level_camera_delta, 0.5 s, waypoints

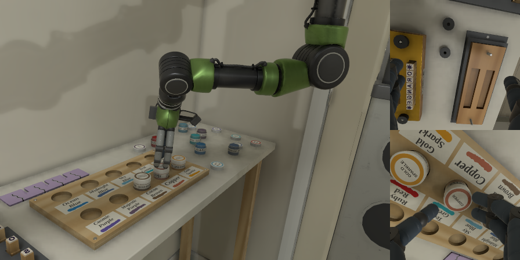R -62 312 698, -8 99 -7, 12 -6 -99, 43, tips 0 -30 144, 12 30 147, -12 29 146. L -460 260 158, 10 99 3, 86 -7 -50, 126, tips 0 75 145, 12 -74 147, -12 -74 147. Base. Camera 378, 3 31 95, 100 -8 0

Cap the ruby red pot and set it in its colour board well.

R552480680502510496503t500498501i500501500m500502500 L500500500 B500500500
